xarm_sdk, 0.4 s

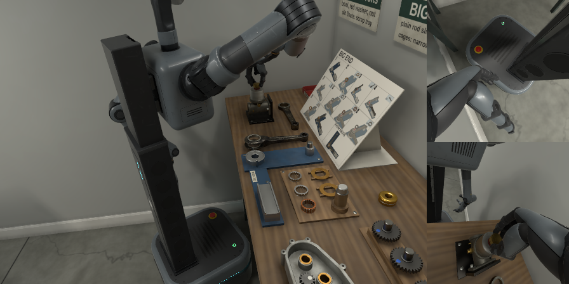R 390 -12 1022, 0 -1 -100, -36 93 -1, 22, tips 16 27 123, 25 65 124, 6 64 124, -13 40 62. L -62 238 469, -75 -5 -66, -62 42 67, 96, tips 17 13 122, 29 -106 123, 6 -107 125, -18 -107 121. Base. Camera -265 -980 1501, 34 77 -54, 88 -46 -12
right.set_servo_cartesian([389.7, -12.4, 1021.7, -179.6, -0.3, -159.0])
right.set_gripper_position(191)
right.move_thumb(16.2, 26.7, 123.2)
right.move_index(25.2, 65.4, 124.4)
right.move_middle(5.6, 64.2, 123.8)
right.move_ring(-13.2, 40.3, 61.7)
left.set_servo_cartesian([-61.9, 237.6, 469.2, 134.6, -20.1, -104.7])
left.set_gripper_position(850)
left.move_thumb(16.9, 12.6, 122.0)
left.move_index(29.1, -106.0, 123.5)
left.move_middle(5.6, -106.9, 124.6)
left.move_ring(-18.0, -107.0, 121.0)
base.move(0.0, 0.0, 0.0)

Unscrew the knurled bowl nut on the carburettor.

right.set_servo_cartesian([390.8, -12.0, 1021.4, -179.7, -0.8, -109.4])
right.set_gripper_position(57)
right.move_thumb(19.2, 51.7, 115.2)
right.move_index(24.2, 52.4, 120.4)
right.move_middle(5.6, 53.9, 120.0)
right.move_ring(-13.2, 40.8, 58.3)
left.set_servo_cartesian([-61.8, 237.7, 469.0, 134.5, -20.1, -104.7])
